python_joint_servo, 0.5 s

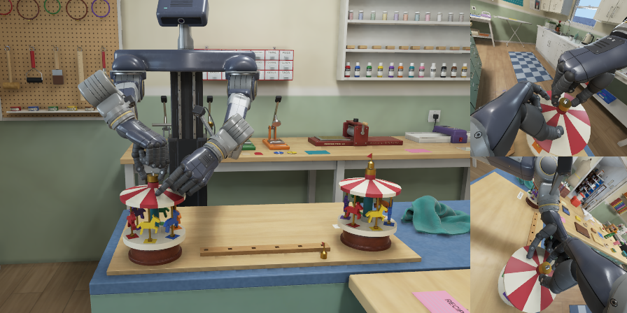R joints -3 83 8 20 29 -89 -68, 687 -76 216, 1 3 -100, 30 95 3, 16, tips 17 25 124, 15 68 126, 7 44 70, -10 40 62, -21 41 56. L joints -15 60 18 45 31 -68 5, 692 -47 186, -13 -74 -66, -98 17 0, 43, tips 20 -7 125, 17 -86 126, 6 -44 70, -10 -41 62, -21 -40 56. Torso joints 633. Base. Camera 1675 20 470, -97 10 -21, 10 99 1
right.servo_j([-0.048, 1.441, 0.135, 0.357, 0.503, -1.559, -1.191])
right.gripper.move(0.016)
right.move_thumb(0.017, 0.025, 0.124)
right.move_index(0.015, 0.068, 0.126)
right.move_middle(0.007, 0.044, 0.070)
right.move_ring(-0.010, 0.040, 0.062)
right.move_little(-0.021, 0.041, 0.056)
left.servo_j([-0.263, 1.041, 0.318, 0.792, 0.545, -1.184, 0.085])
left.gripper.move(0.043)
left.move_thumb(0.020, -0.007, 0.125)
left.move_index(0.017, -0.086, 0.126)
left.move_middle(0.006, -0.044, 0.070)
left.move_ring(-0.010, -0.041, 0.062)
left.move_little(-0.021, -0.040, 0.056)
torso.move(0.633)
base.move(0.000, 0.000, 0.000)

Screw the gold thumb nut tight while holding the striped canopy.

right.servo_j([-0.047, 1.450, 0.135, 0.338, 0.503, -1.551, -1.195])
right.gripper.move(0.003)
right.move_thumb(0.000, 0.034, 0.123)
right.move_index(0.031, 0.059, 0.125)
right.move_middle(0.007, 0.044, 0.069)
right.move_ring(-0.010, 0.041, 0.062)
left.servo_j([-0.265, 1.038, 0.314, 0.771, 0.536, -1.178, 0.083])
left.gripper.move(0.039)
left.move_thumb(0.016, -0.009, 0.125)
left.move_index(0.015, -0.084, 0.126)
